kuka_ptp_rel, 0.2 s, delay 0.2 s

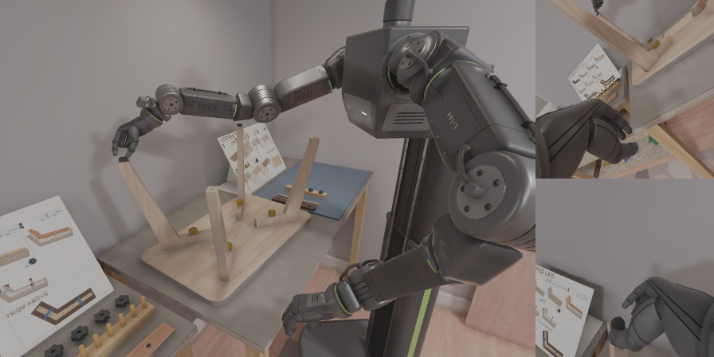R joints 63 4 -40 48 20 -55 70, 755 -68 360, 28 49 -83, 87 -49 1, 23, tips 13 14 104, 12 64 105, 5 37 62, -8 34 56, -18 33 50. L joints 26 69 -101 105 -56 -38 125, 301 283 62, 19 -5 -98, -93 29 -20, 13, tips 13 -27 104, 17 -52 106, 3 -52 105, -11 -52 102, -23 -54 92. Torso joints 898. Base. Camera 394 726 605, -6 -92 -39, -100 7 -1

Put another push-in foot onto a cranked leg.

R: PTP_REL {A1 -0.50, A2 1.36, A3 0.32, A4 4.53, A5 0.06, A6 -4.31, A7 0.88}
R: GRIP(21.4)
L: GRIP(12.8)
